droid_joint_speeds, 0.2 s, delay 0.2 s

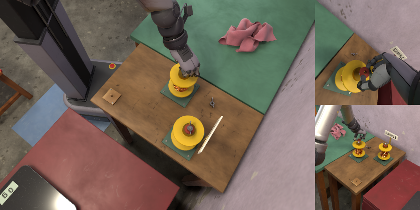R joints 147 13 -1 112 95 24 -69, 521 -245 146, -1 8 -100, 73 -68 -6, 15, tips 14 17 91, 15 51 92, 5 38 54, -8 35 48. Torso joints 764. Base. Camera 466 -582 703, -3 36 -93, 99 12 1

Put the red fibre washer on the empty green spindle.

[-0.02, -0.02, 0.00, 0.01, -0.03, -0.01, 0.05, 1.00, 0.000, 0.000, 0.000, 0.000, 0.000, 0.000, 0.000, 0.000, 0.000, 0.000, 0.000, 0.000, 0.000, 0.000, 0.000, 0.00]
